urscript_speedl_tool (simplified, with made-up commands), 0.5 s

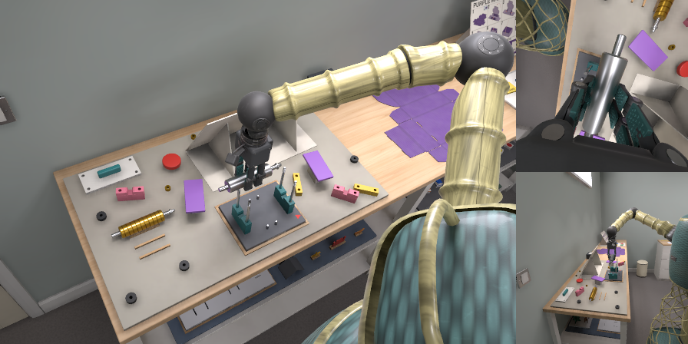R 59 864 678, 0 100 0, -52 0 85, 35. Base. Camera 1097, 8 78 62, 100 -10 0

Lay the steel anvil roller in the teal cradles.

speedl(in_tool([-0.107, -0.020, 0.144, 0.00, 0.01, 0.01]), a=5)
rq_move(201)
set_base([0.000, 0.000, 0.000])
